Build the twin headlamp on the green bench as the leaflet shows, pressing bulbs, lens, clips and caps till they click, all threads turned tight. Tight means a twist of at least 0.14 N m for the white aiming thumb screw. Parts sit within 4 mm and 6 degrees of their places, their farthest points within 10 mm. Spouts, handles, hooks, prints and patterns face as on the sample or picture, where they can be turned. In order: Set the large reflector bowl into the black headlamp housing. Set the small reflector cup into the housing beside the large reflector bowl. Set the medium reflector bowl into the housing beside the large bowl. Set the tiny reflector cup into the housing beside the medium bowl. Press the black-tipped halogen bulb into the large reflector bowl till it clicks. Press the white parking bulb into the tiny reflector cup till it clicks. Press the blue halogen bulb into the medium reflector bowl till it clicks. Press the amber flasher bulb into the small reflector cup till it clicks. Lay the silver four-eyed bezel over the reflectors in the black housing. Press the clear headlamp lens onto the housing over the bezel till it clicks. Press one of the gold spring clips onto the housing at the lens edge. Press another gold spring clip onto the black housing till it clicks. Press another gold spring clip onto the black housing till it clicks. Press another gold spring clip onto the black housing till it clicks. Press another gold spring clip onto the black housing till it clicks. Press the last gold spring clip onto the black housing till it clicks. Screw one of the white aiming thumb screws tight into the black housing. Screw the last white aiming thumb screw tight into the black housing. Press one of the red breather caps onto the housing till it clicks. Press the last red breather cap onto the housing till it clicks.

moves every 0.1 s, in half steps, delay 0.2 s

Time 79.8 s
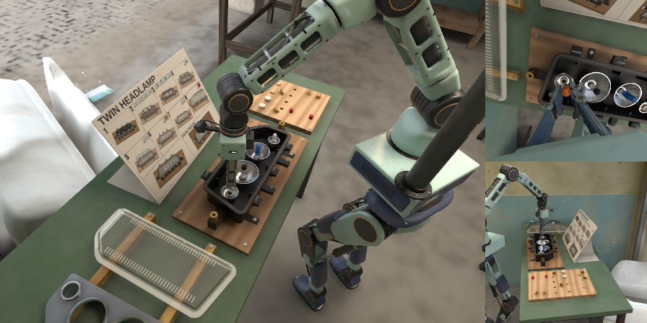C548 R502668381500600500498500600017e571547402

hold
hold
hold
hold
R502504501
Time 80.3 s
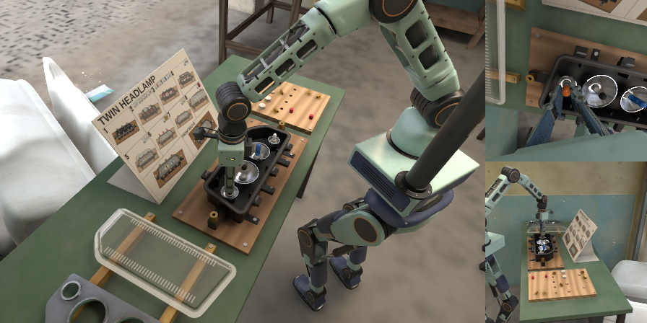C548 R502669381500600500498500600017e570548402

R502508501501500498500
R502512501
R500512500
R500510500
R500510500
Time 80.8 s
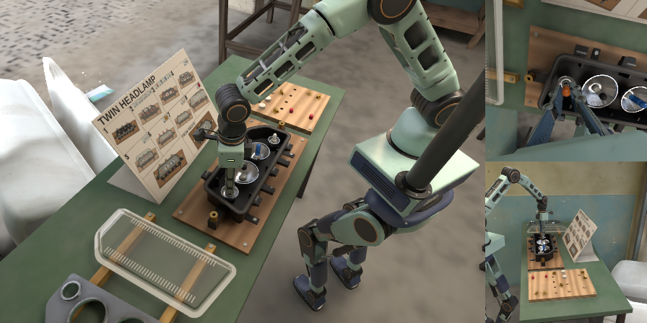C548 R502671381501600500498500600017e569549402

R500512500
R500514500
R500514500
R500520500
